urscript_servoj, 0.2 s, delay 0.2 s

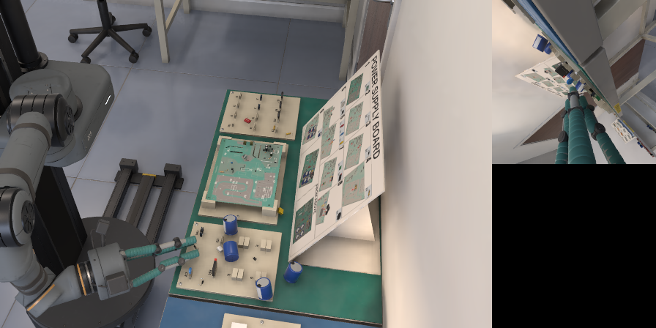R joints 63 14 72 118 41 100 -131, 446 -253 847, 84 53 -7, -5 -5 -100, 20. Torso joints 670. Base. Camera 655 -861 1775, -10 67 -73, 99 15 0
servoj([1.0924, 0.2468, 1.2591, 2.0577, 0.7210, 1.7390, -2.2834])
rq_move(215)
set_torso([0.670])
set_base([0.000, 0.000, 0.0000])

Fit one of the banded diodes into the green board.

servoj([1.0158, 0.2834, 0.9978, 2.2920, 0.8634, 1.5483, -2.2939])
rq_move(218)
set_base([0.000, 0.000, 0.0001])
